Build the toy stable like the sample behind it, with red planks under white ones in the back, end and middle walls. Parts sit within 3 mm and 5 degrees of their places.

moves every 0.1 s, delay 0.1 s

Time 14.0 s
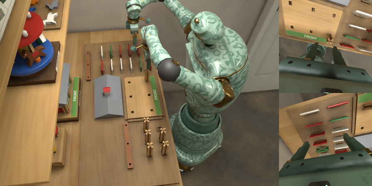C553 R490753547500600500511500401110e534710602 L511748485499600500488499599047e531683412

L499503447e506508452
L499508447
L498509447
L499510446499500499500
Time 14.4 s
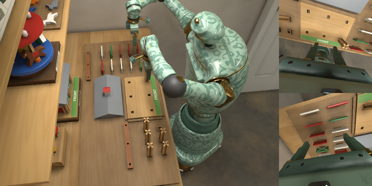C553 R490753547500600500511500401110e534710602 L510748463499600501488499599047e535687391

L499509446
L499509447
L499510447
L499510447
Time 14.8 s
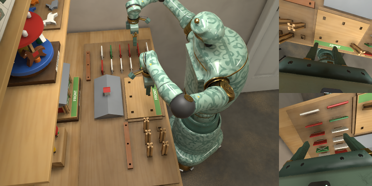C553 R490753547500600500511500401110e534710602 L509752440499600501488499599047e544694372

L499510447
L499512448
L499515452499500499500
L499516465
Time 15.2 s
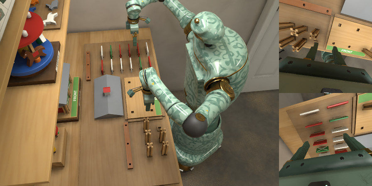C553 R490753547500600500511500401110e534710602 L508756418499600501488499599047e555702359

L500516480
L500510491
hold
hold
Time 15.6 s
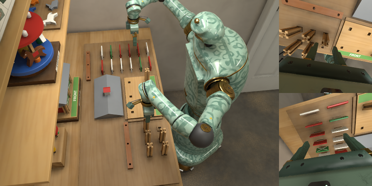C553 R490753547500600500511500401110e534710602 L508761410500600500488500599047e557706356

hold
L500512501
L500524501
L500529500
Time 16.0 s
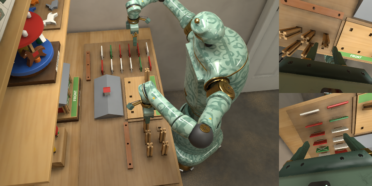C553 R490753547500600500511500401110e534710602 L508766411500600500488500599047e556708356

L500527500
L500523500
L501518500
L501510500
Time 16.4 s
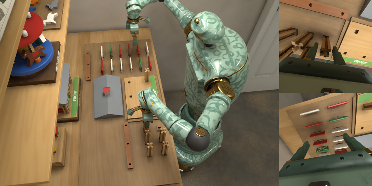C553 R490753547500600500511500401110e534710602 L508776411500600500488500599047e555713355

L501504500500501500500
hold
L500499500500500500469
hold
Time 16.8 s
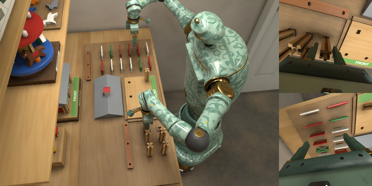C553 R490753547500600500511500401110e534710602 L508778411500600500489500599038e554714355

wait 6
L501499500
hold
L501499500
hold
hold
L500487502
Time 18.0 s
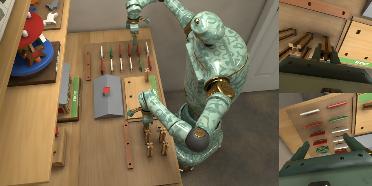C553 R490753547500600500511500401110e534710602 L508777411500600500488500599026e555714355

L498476508
L494476525
L488483541
L485490550
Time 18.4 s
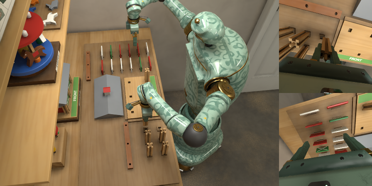C553 R490753547500600500511500401110e534710602 L505769420500600500488500599026e548707362

L485495553
L485497553
L485498553
L485498553
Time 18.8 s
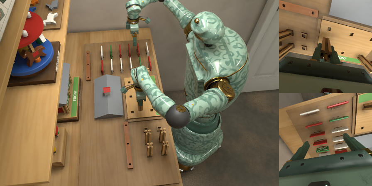C553 R490753547500600500511500401110e534710602 L498767442501600499488501599026e533702380

L485498553
L485498553
L485498553
L484498552
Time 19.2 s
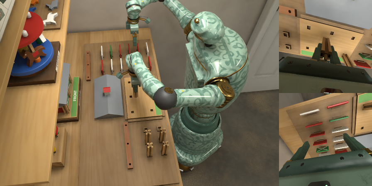C553 R490753547500600500511500401110e534710602 L492767465501600499488501599026e523701401

L484499552
L485501551
L486504548
L489508535
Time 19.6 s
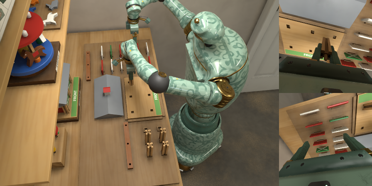C553 R490753547500600500511500401110e534710602 L485767487501600499488501599026e519704423

L494512520
L497509508
hold
hold
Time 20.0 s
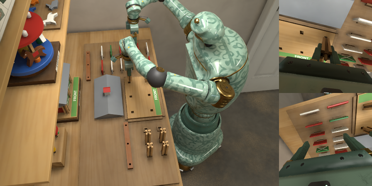C553 R490753547500600500511500401110e534710602 L484771492500600500488500599026e519707429

hold
L500500500
L500503500
L500504500500500501500
L500505500
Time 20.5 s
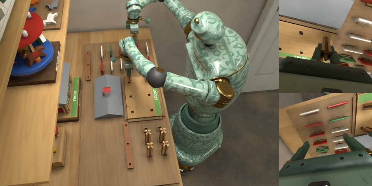C553 R490753547500600500511500401110e534710602 L483772492500600500489500599026e519708429

L500504499
L501504500
L501504500
L501505500
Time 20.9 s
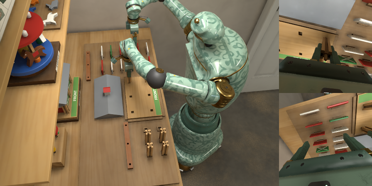C553 R490753547500600500511500401110e534710602 L483774492499600500488500599026e518709429

L501505499
L501505500
L501504500
L501504500
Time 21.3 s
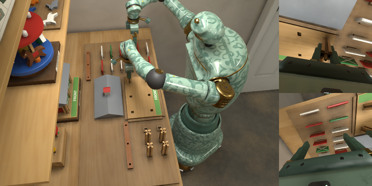C553 R490753547500600500511500401110e534710602 L483776492499600500488500599026e518710428

L501503500
hold
hold
L501500500500500500521
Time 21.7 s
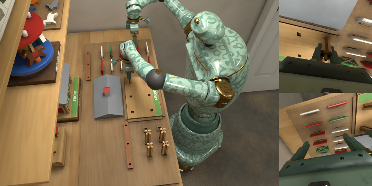C553 R490753547500600500511500401110e534710602 L483777492499600500488500599026e518711428

hold
hold
hold
hold
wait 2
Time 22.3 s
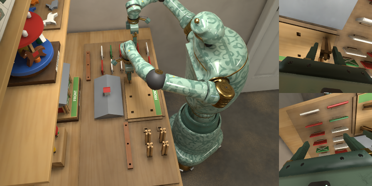C553 R490753547500600500511500401110e534710602 L484777492499600500488500599047e518711428

L500487500
L500473500
L501459500
L502452498
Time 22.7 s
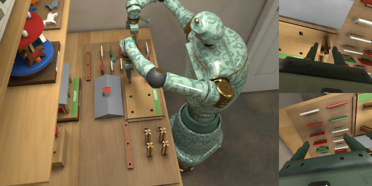C553 R490753547500600500511500401110e534710602 L483767492499600500488500599047e519705429

L505449492
L509453483
L514464470
L519478460
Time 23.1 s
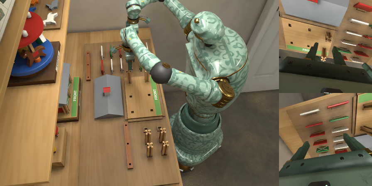C553 R490753547500600500511500401110e534710602 L487748485499600500488500599047e524694421

L522492454
L522501452
L522506451
L523507451
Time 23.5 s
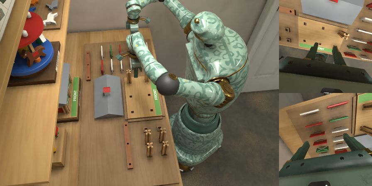C553 R490753547500600500511500401110e534710602 L496747466499600500488499599047e529691400

L524507452
L523507451
L523508451
L523508452
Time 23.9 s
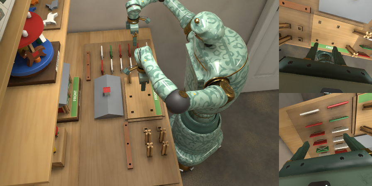C553 R490753547500600500511500401110e534710602 L505750445499600500488499599047e538692379

L523508452e528515458
L523507451
L523508451
L524508452
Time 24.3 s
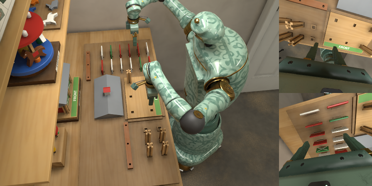C553 R490753547500600500511500401110e534710602 L515752425499600501488499599047e553699362

L524508452
L523508452499500499500
L522510453
L521512457
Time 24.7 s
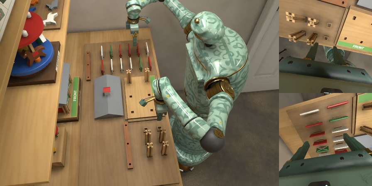C553 R490753547500600500511500401110e534710602 L524755405499600501488499599047e571709349

L516515468
L509515481
L504510492499500499500
hold
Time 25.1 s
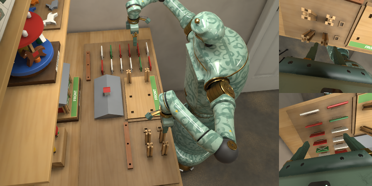C553 R490753547500600500511500401110e534710602 L528761395499600500488500599047e581716345

hold
hold
L500513499
L500525499
L500529499
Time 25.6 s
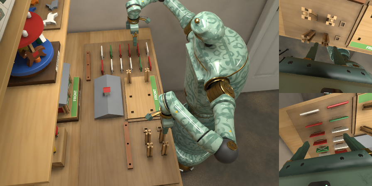C553 R490753547500600500511500401110e534710602 L528765395500600500488500599047e581718345

L500527500
L501523500
L501518500
L501510500500500500500
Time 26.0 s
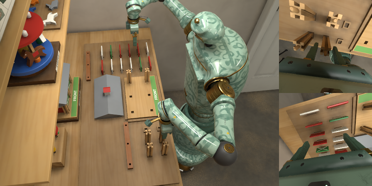C553 R490753547500600500511500401110e534710602 L528776395500600500488500599047e581722344

hold
L500500500
L500500500500500500469
hold
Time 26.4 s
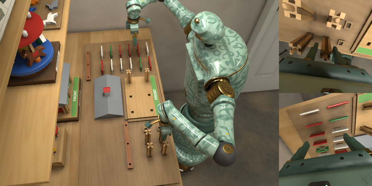C553 R490753547500600500511500401110e534710602 L528777395500600500488500599047e581722344

hold
hold
hold
hold
L500487503
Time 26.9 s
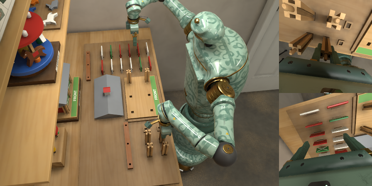C553 R490753547500600500511500401110e534710602 L528778395500600500488500599026e581722344

L499476508
L495476525
L492483542
L489490552
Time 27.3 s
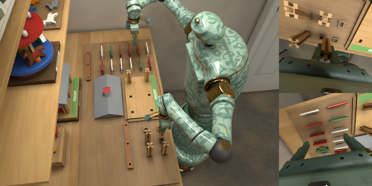C553 R490753547500600500511500401110e534709602 L526769405500600499488501599026e571715348

L489494555e450472528
L490497555e451476533
L489497555501500501500
L489498556
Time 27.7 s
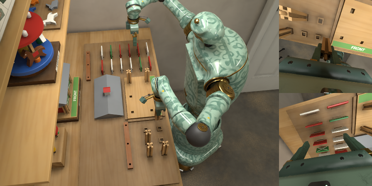C553 R490753547500600500511500401110e534710602 L522767428500600499488501599026e549704361

L489498555
L489498555
L489499555
L490501554
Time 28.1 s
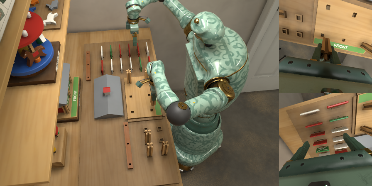C553 R490753547500600500511500401110e534710602 L516767454501600499488501599026e533699382

L490503551
L493508537
L496512522
L498509509
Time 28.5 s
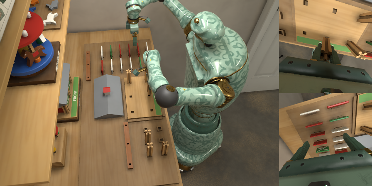C553 R490753547500600500511500401110e534710602 L514770467500600499488501599026e525699397

hold
hold
hold
L501500500
L501502500
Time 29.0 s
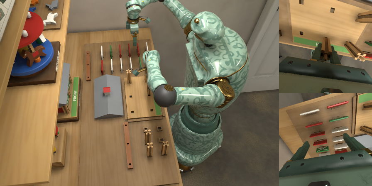C553 R490753547500600500511500401110e534710602 L514771468500600500488500599026e525700397

L501504501
L501504501
L501504500
L501504499
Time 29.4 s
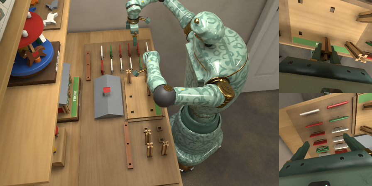C553 R490753547500600500511500401110e534710602 L514773468500600500488500599026e524701398

L501504499
L500504500
L501505500
L501505500
